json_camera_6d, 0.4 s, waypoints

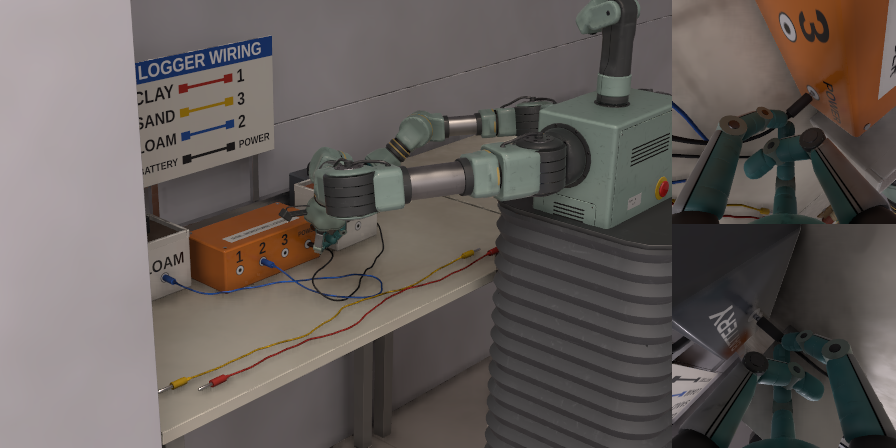R 37 -63 2656, -69 72 9, 53 59 -61, 12, tips 0 28 102, 8 2 143, -6 1 143. L -30 46 2367, -9 67 74, -71 -57 43, 11, tips 0 -28 100, 6 -1 142, -6 -1 142. Base. Camera 1821, 0 -93 -37
{"right": {"position": [0.037, -0.063, 2.656], "rotation": [0.491, 0.372, 0.788, 0.528, 0.592, -0.608], "gripper": 0.012, "thumb": [0.000, 0.028, 0.102], "index": [0.008, 0.002, 0.143], "middle": [-0.006, 0.001, 0.143]}, "left": {"position": [-0.030, 0.046, 2.367], "rotation": [-0.703, 0.486, -0.519, -0.705, -0.566, 0.427], "gripper": 0.011, "thumb": [0.000, -0.028, 0.100], "index": [0.006, -0.001, 0.142], "middle": [-0.006, -0.001, 0.142]}, "base": [0.000, 0.000, 0.000]}

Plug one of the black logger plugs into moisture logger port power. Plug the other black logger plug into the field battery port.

{"right": {"position": [0.036, -0.063, 2.658], "rotation": [0.492, 0.371, 0.787, 0.526, 0.594, -0.609], "gripper": 0.000, "thumb": [0.000, 0.028, 0.103], "index": [0.000, 0.000, 0.140], "middle": [0.004, -0.003, 0.137]}, "left": {"position": [-0.030, 0.051, 2.372], "rotation": [-0.704, 0.485, -0.519, -0.705, -0.567, 0.426], "gripper": 0.010, "thumb": [0.000, -0.028, 0.100], "index": [-0.005, 0.001, 0.136], "middle": [0.006, 0.002, 0.135]}, "base": [0.000, 0.000, 0.000]}
